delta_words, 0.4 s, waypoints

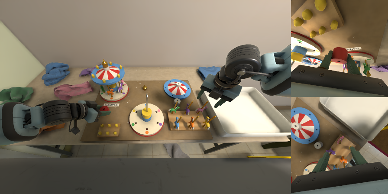R 285 357 264, 9 99 10, 77 0 -64, 67. L -217 452 271, 40 77 51, -79 1 61, 43. Base. Head 0 51. Camera 534, 0 78 62, 100 0 0

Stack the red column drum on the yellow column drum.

R left 12 down 13 away 42 tipaway 5 cw 36 tipright 8 close 4 L right 79 up 75 near 6 cw 3 close 13 B500500500
